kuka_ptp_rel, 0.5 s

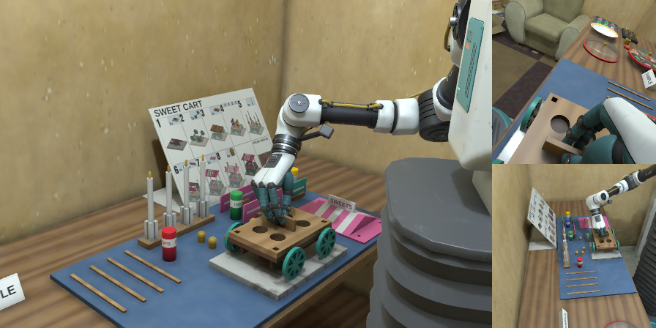R joints -6 50 103 88 -77 -46, 330 -326 119, -22 17 -96, 53 85 3, 2, tips 15 38 124, 23 55 126, 6 56 125, -10 43 56, -22 41 51. Torso joints 448. Base. Camera 219 711 617, 17 -92 -34, -98 -20 3

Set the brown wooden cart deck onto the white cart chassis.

PTP_REL {A1 -0.01, A2 -0.15, A3 -0.18, A4 -0.10, A5 -0.02, A6 -0.18}
GRIP(14.5)
SET_thumb({thumb_x -3.3, thumb_y -33.1, thumb_z 11.2})
SET_index({index_x 3.1, index_y 22.3, index_z 6.0})
SET_middle({middle_x 0.8, middle_y 18.0, middle_z 5.9})
SET_ring({ring_x 0.1, ring_y -0.6, ring_z 1.1})
